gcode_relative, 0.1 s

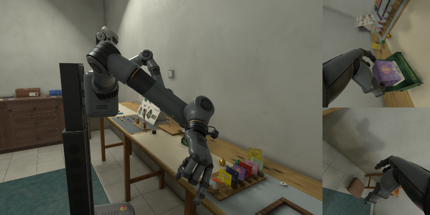R 281 -756 220, -51 -7 -86, 3 -100 7, 60, tips 17 -6 124, 28 98 125, 6 44 75, -13 40 67. L 571 -63 172, 50 23 -83, -50 87 -6, 41, tips 17 -6 120, 27 -84 118, 6 -45 63, -13 -42 57. Base. Camera 110 -1161 518, 24 95 -21, 97 -24 2

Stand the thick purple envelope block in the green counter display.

T1 G91 G1 X0.0 Y0.0 Z0.0 A0.0 B0.0 C0.0 S60.1
T2 G91 G1 X5.2 Y3.0 Z-8.0 A0.0 B0.0 C-0.8 S26.2
